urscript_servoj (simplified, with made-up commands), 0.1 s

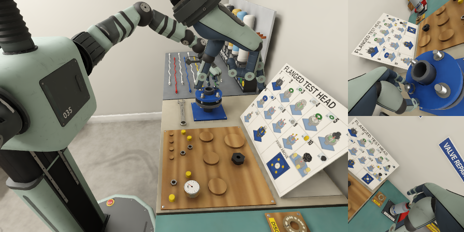R joints 150 21 64 95 71 -20 -18, 509 -103 427, -1 0 -100, 100 1 -1, 61, tips 13 -11 103, 13 89 104, 5 37 62, -9 34 56. L joints 127 60 9 71 2 -40 -89, 518 485 119, 1 -1 -100, -80 60 -1, 21, tips 12 -18 105, 11 -67 106, 5 -36 62, -8 -34 55. Torso joints 738. Base. Camera 464 -389 573, -14 79 -59, 99 13 -6
right: servoj([2.6124, 0.3718, 1.1248, 1.6572, 1.2446, -0.3452, -0.3173])
right: rq_move(63)
right: set_thumb([0.013, -0.011, 0.103])
right: set_index([0.013, 0.089, 0.104])
right: set_middle([0.005, 0.037, 0.062])
right: set_ring([-0.009, 0.034, 0.056])
left: servoj([2.2196, 1.0466, 0.1499, 1.2460, 0.0397, -0.6931, -1.5618])
left: rq_move(190)
left: set_thumb([0.012, -0.018, 0.105])
left: set_index([0.011, -0.067, 0.106])
left: set_middle([0.005, -0.036, 0.062])
left: set_ring([-0.008, -0.034, 0.055])
set_torso([0.738])
set_base([0.000, 0.000, 0.0000])

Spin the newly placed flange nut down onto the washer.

right: servoj([2.6112, 0.3705, 1.1242, 1.6554, 1.2443, -0.3453, -0.3180])
right: set_index([0.013, 0.088, 0.104])
right: set_ring([-0.008, 0.034, 0.056])
left: servoj([2.2402, 1.0304, 0.1474, 1.3097, 0.0548, -0.6431, -1.5458])
left: rq_move(202)
left: set_thumb([0.013, -0.018, 0.105])
left: set_index([0.012, -0.060, 0.106])
set_base([0.000, 0.000, 0.0007])
